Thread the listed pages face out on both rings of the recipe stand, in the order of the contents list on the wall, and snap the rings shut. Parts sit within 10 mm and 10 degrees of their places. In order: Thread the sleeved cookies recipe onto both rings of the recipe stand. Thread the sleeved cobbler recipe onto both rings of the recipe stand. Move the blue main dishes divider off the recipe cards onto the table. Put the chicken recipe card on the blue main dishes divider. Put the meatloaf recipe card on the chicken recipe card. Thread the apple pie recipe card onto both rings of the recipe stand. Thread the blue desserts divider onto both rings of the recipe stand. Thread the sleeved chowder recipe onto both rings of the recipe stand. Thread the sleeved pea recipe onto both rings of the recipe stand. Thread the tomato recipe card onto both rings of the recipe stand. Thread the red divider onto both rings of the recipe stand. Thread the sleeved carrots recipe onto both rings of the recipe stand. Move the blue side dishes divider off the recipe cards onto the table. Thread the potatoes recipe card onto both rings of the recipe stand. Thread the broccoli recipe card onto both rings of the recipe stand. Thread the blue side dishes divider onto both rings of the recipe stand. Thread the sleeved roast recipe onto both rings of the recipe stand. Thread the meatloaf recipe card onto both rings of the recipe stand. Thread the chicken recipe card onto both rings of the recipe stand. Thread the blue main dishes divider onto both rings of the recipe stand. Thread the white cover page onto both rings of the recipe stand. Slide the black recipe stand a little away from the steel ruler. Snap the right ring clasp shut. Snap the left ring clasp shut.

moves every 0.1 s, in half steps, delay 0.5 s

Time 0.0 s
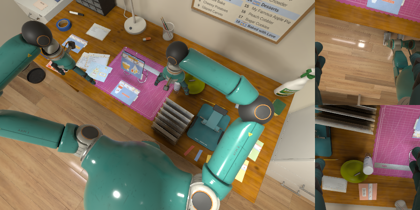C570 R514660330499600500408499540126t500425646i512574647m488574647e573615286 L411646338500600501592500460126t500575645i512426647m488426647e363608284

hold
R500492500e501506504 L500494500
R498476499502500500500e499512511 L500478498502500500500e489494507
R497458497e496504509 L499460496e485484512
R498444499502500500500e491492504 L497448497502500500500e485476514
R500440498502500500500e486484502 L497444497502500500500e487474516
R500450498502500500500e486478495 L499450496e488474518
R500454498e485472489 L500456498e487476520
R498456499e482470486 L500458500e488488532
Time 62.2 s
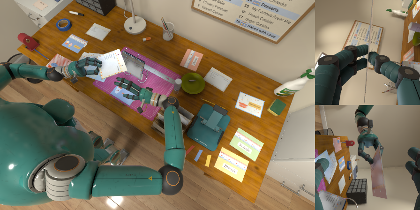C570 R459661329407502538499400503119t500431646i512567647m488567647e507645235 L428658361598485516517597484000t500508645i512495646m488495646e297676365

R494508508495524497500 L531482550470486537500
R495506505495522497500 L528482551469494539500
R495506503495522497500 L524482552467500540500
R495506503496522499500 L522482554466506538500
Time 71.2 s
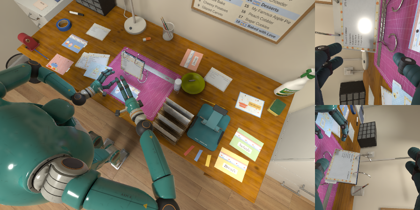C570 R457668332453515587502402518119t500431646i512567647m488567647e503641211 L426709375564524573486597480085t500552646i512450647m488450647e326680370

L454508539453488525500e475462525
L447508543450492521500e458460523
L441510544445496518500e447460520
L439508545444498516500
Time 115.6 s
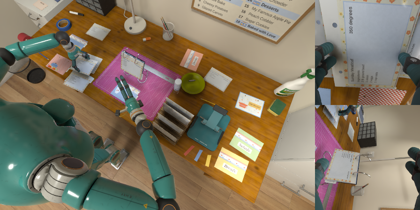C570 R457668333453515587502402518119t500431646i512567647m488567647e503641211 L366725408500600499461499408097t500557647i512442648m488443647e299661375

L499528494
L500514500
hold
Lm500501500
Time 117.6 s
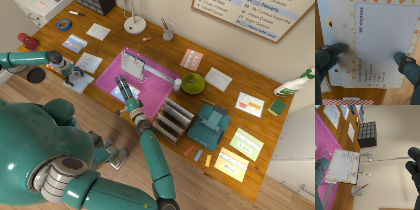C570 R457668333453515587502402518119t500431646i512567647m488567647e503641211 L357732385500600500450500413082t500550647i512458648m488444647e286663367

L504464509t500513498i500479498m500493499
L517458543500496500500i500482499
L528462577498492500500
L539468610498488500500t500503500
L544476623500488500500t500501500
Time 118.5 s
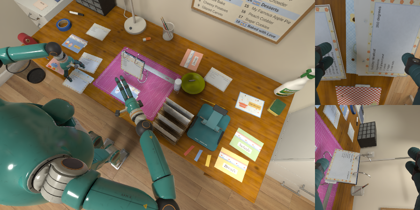C570 R457668332453515587502402518119t500431646i512567647m488567647e503641211 L361723394500600500453500412107t500563646i512438647m488438646e290659371

L501524504
L498510500
hold
hold
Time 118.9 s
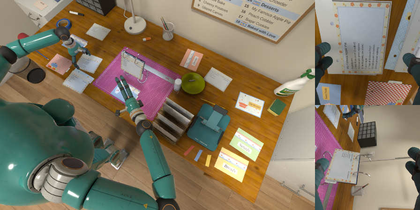C570 R457668333453515587502402518119t500431646i512567647m488567647e503641211 L369722417500600499460499408109t500564646i512437647m488438646e306660378

L500502500
L500514500502498500500
L498526500
L498532500
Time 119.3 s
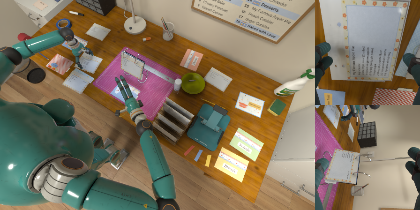C570 R457668333453515587502402518119t500431646i512567647m488567647e503641211 L370727420500600499461500408109t500564646i512437647m488438646e309662378

L498528500
L500518500
L500508500
L500506500
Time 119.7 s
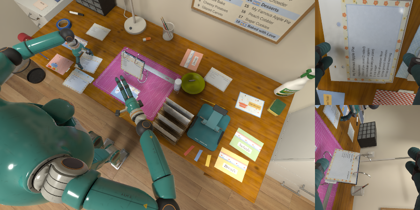C570 R457668332453515587502402518119t500431646i512567647m488567647e503641211 L370730420500600500462500408109t500564646i512437647m488438646e309663377

L500504500
hold
hold
Lt500491500i500508500m500509500
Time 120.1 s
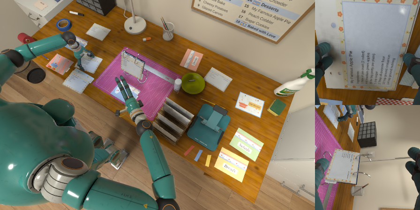C570 R457668332453515587502402518119t500431646i512567647m488567647e503641211 L370734420500600501462501408109t500564646i512437647m488438646e309665376

Lt500487500i500511500m500513500
L500502500500500502500i500512500m500513500
Lt500494500i500512500m500499500
Lt500500501i500502501m500504501
Lt500496501i500505501m500506501
Lt500492502i500508501m500509501
hold
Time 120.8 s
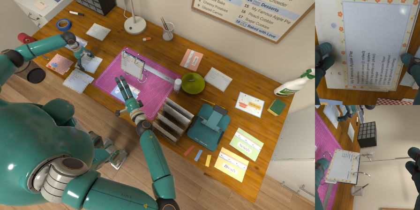C570 R457668332453515587502402518119t500431646i512567647m488567647e503641211 L370734420500600501462501408100t500559645i512442646m488442646e309665376

Li500507501
hold
hold
hold
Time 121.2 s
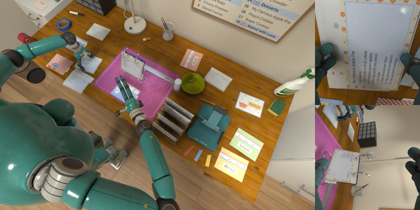C570 R457668332453515587502402518119t500431646i512567647m488567647e503641211 L370734420500600501462501408099t500560646i512444646m488444646e309665376

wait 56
L498498499
L498492499
L500484500
L500478500
L489468497
L473462492498502499500
L440472484492502494500
L409486474489502490500
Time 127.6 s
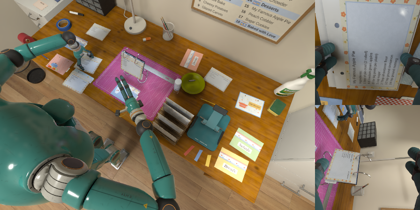C570 R457668333453515587502402518119t500431646i512567647m488567647e503641211 L369733420500600501462501408098t500560646i512444647m488444646e309665376

L388494467491504488500
L384494468493506487500
L384498468499512496500
L384500468505518505500
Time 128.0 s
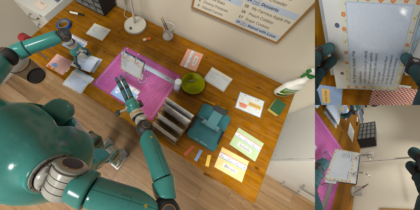C570 R457668333453515587502402518119t500431646i512567647m488567647e503641211 L366726419501600500461501408098t500560646i512444647m488444646e305662377

L388502467509520510500
L397506471507518513500
L426524478502512510500
L460540490501506504500
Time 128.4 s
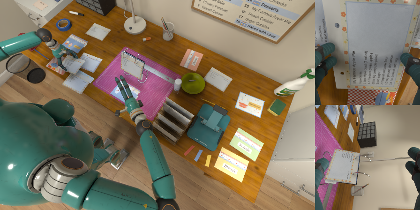C570 R457668333453515587502402518119t500431646i512567647m488567647e503641211 L342724412509599494458499409098t500560646i512444647m488444646e284656369

L483540496
L496528499
L500514500
hold
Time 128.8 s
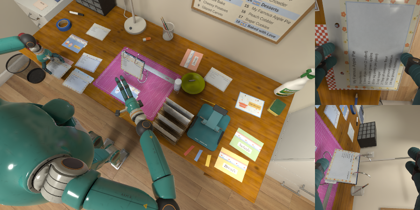C570 R457668332453515587502402518119t500431646i512567647m488567647e503641211 L319725406501600500446500416098t500560646i512444647m488444646e268643359

L500500500
hold
hold
Lt500494501i500504501m500505501
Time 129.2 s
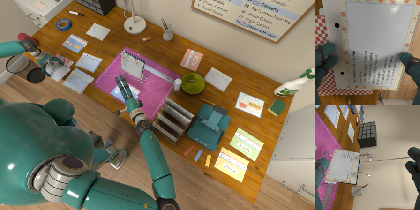C570 R457668333453515587502402518119t500431646i512567647m488567647e503641211 L316733405500600500444500417098t500560646i512444647m488444646e266645357

L500496500t500498500i500499500m500500501
L500492500t500501500i500496500m500496500
L500488500m500495500
L500482500
L500478500
L500486500i500499500
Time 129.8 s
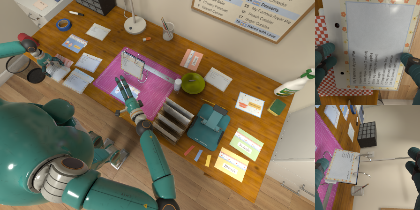C570 R457668333453515587502402518119t500431646i512567647m488567647e503641211 L316733405500600500444500417098t500560646i512444647m488444646e266645357

hold
L500500500
hold
hold
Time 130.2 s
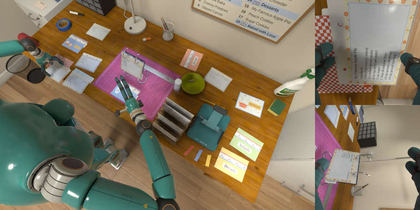C570 R457668333453515587502402518119t500431646i512567647m488567647e503641211 L316730405500600500444500417102t500560646i512441647m488441647e266644357

hold
Le499516494
Le498528490
R498500509500504500500 L497496497501500498500t500495500i500504500m500504500
R496498524498512499500 L494490491507500494500e480490478
R494496547496524499500 L488482485514502488500i500504500m500504500e469462469
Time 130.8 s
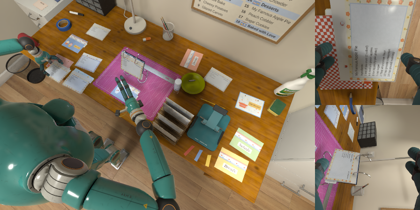C570 R457668333453515587502402518119t500431646i512567647m488567647e503641211 L316728405500600500444500417103t500561646i512440647m488440647e266642357

R492496574493534498500 L479482476520504482500i500504500m500504500
R490494591491540498500 L479486476524504479500t500499500i500504500m500504500
R491494600489544499500 L480496478525504477500t500498500i500504500m500504500e469432452
R489494602487548497500 L480504478527506475500t500497500i500504500m500504500e470450448
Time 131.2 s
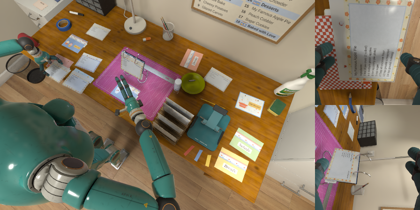C570 R457668334455516588502402518119t500431646i512567647m488567647e503642212 L315728405501600501444501417099t500558646i512442647m488442647e265645355

R488494598488550495500 L478508477530506474500t500497500i500504500m500504500e464484431
R485494595490554492500 L473508476532506471500t500497500i500505500m500504500
R484494589493556489500 L471508476532504471500t500497500i500505500m500504500
R483494585497556488500e409530660 L471510476532504471500t500497500i500505500m500505500
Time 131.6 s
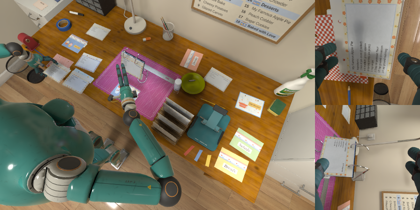C570 R456667350479520596507403522119t500431646i512567647m488567647e505648226 L312724401514598516444521420092t500556646i512446647m488447647e257634347

R488498575498548490500 L477510481528504474500t500497500i500505500m500505500
R497500567498538492500 L480508487524504479500t500496500i500505500m500505500
R502504564497532495500 L481506488523502484500t500496500i500505500m500505500
R513508565497522497500 L478504487526504479500t500496500i500505500m500505500
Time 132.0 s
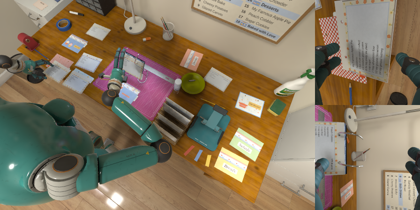C570 R455666371515528595512404526119t500431646i512567647m488567647e500661260 L307725397534587535447549430084t500552646i512451647m488451647e249629333

R522512562500512498500e473488532 L475506482530504472500t500497500i500505500m500505500
R515514550 L479510481534506471500t500497500i500505500m500505500
R496508534 L483514484534506471500t500496500i500505500m500505500
R488504519 L487520489534506471500t500496500i500505500m500505500
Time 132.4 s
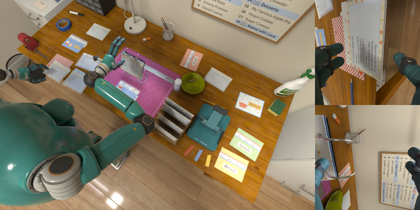C570 R453665386546528584514404524119t500431646i512567647m488567647e483665287 L303727393550572549455569444074t500548646i512457647m488457647e248624330

R486500512 L490524492534506471500t500495500i500505500m500505500
R494498500 L498528499534506471500t500495500i500505500m500505500
R497496486 L503530503532506471500t500495500i500505500m500505500
R490490468 L513528511527504477500t500495500i500505500m500505500
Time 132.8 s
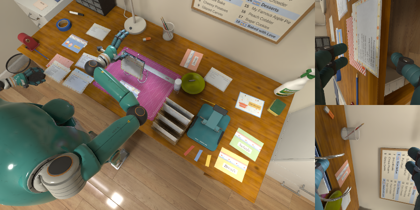C570 R456667398554528580515404524119t500431646i512567647m488567647e475663297 L298728390563548561469588463065t500545646i512463647m488462647e247630327

R479484450e512502489 L521522519520502482500t500495500i500505500m500505500
R508486436e534502471 L529512526512502491500t500495500i500506500m500506500
R555492432e558504444 L532504527t500494500i500506500m500506500
R588500440e570502426 L527500524t500494500i500506500m500506500
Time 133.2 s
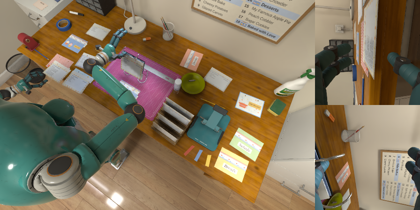C570 R454667400553528580515404524119t500431646i512567647m488567647e472663299 L297733388574517565489599487053t500539646i512468647m488468647e248652320

R595502451e567496423 L521498519t500494500i500506500m500506500
R578512488e542494448 L511500512t500494500i500506500m500506500
R555516529 Lt500494500i500506500m500506500
R524512543 Lt500494500i500506500m500506500
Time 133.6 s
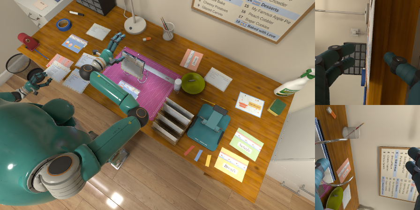C570 R454665389553528580515404524119t500431646i512567647m488567647e476664295 L302737393576500565500600500041t500533646i512474647m488474647e255670320

R498508533 Lt500494500i500506500m500506500
R490502517 Lt500494500i500506500m500506500
R491500506 Lt500494500i500506500m500506500
R494496491 Lt500494500i500506500m500506500
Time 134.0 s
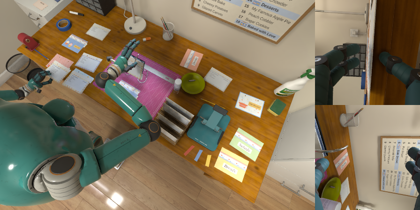C570 R472666382553528580515404524119t500431646i512567647m488567647e489664280 L306737396576501565499600500027t500526646i512481647m488481647e257671322

R494494475 Lt500494500i500506500m500506500
R481488451500498500500e515500480 Lt500494500i500505500m500506500
R466482430500494500500e520500472 Lt500494499
R466484418506480500500e537504437 Lt500494499
